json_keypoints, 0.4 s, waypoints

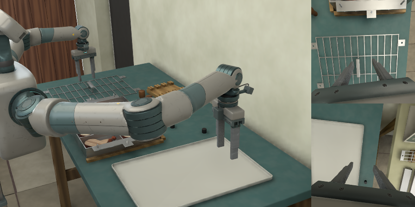R 591 -569 199, 0 0 -100, -20 -98 0, 78. L 606 633 108, -1 -2 -100, -100 3 1, 71. Base. Camera -249 -1512 929, 47 78 -40, 84 -54 -5
{"right": {"points": [591.4, -568.4, 318.9, 601.1, -520.6, 198.8, 581.5, -616.8, 199.1]}, "left": {"points": [607.2, 635.3, 228.0, 560.7, 634.4, 108.4, 651.6, 631.4, 107.6]}, "base": [0.0, 0.0, 0.000]}

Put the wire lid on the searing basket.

{"right": {"points": [591.2, -568.7, 318.6, 600.7, -520.9, 198.5, 581.1, -617.1, 198.8]}, "left": {"points": [637.6, 677.6, 216.1, 592.4, 683.3, 96.2, 682.6, 670.9, 96.1]}, "base": [0.1, 0.2, 0.000]}
